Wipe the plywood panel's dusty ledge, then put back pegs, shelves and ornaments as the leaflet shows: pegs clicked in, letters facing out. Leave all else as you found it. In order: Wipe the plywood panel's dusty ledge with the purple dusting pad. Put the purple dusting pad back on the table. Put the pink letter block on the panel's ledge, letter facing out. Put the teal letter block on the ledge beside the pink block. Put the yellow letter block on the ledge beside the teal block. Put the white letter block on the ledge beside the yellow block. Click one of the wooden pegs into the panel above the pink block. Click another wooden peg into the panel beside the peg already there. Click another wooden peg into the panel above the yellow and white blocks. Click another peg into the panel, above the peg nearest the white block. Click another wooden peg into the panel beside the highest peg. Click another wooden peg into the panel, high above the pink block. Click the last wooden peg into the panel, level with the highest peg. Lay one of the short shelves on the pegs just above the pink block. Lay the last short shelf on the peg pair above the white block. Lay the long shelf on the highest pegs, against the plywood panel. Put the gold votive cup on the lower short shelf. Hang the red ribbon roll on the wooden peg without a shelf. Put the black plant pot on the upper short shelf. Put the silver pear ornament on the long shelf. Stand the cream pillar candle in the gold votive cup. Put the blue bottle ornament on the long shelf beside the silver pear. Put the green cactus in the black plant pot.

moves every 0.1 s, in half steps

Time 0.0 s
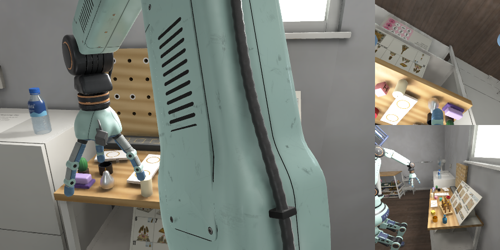C519 R454572381501600500401501513142t500418647i571541647m429541647e500471319

hold
R500496500
R500486500e499486499
R500474500e497472497
R500462500e497462497
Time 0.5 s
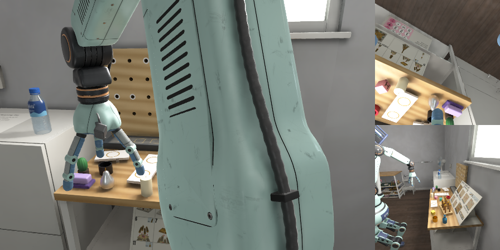C519 R454568381501600500401501513142t500418647i571541647m429541647e500468318

R500454500e499460496
R500450500e500458494
R501452501e499460496
R500460503e499460499
R499458501e499460499
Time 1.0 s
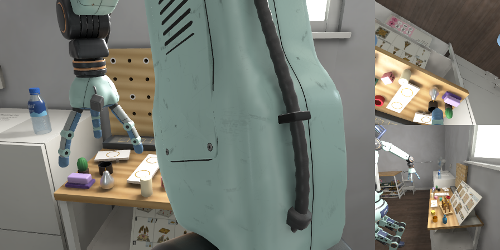C519 R454556381501600500401501513142t500418647i571541647m429541647e500457317

R500460500e499460499
R500460500e499458499
R501460501e499458501
R501460501e497456500
R500458500e497454500
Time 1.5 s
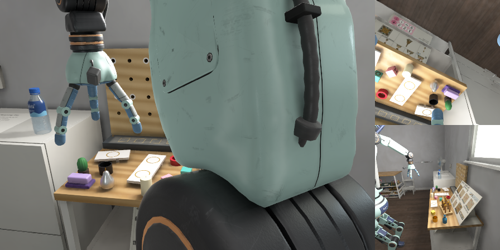C519 R454544381501600500401501513142t500418647i571541647m429541647e499446317

R499456501e497452500
R499458501e497452500
R500462500e497452500
R500466500e494452503
R500476500e493454507
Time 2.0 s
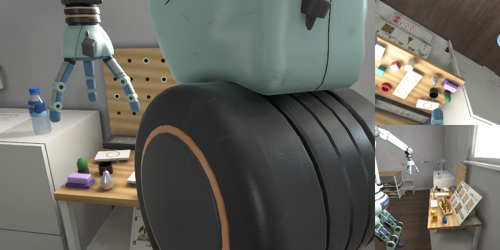C519 R454533381501600500401501513142t500418647i571541647m429541647e498433318

R500492497e494474505
R500500497
R500502494
hold
hold
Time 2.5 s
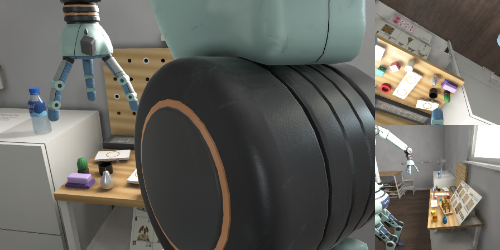C519 R454533380501600500401501513142t500418647i571541647m429541647e498430318

hold
B501501500
B503504500
B506508500
B510513500
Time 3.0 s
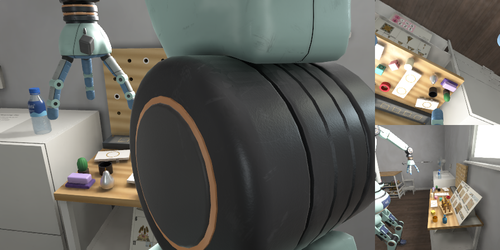C519 R452533383501600500401501513142t500418647i571541647m429541647e496430320

B513516499
B516519499
B518523499
B520526500
B522529500
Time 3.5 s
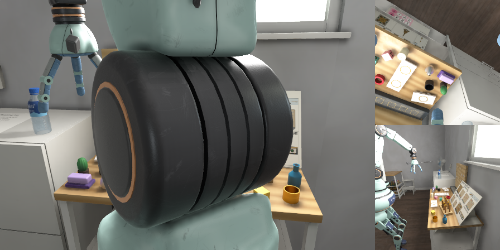C519 R441533394501600500401501513142t500418647i571541647m429541647e486430330

B524531499
B526533499
B528535499
B529537499
B529538499
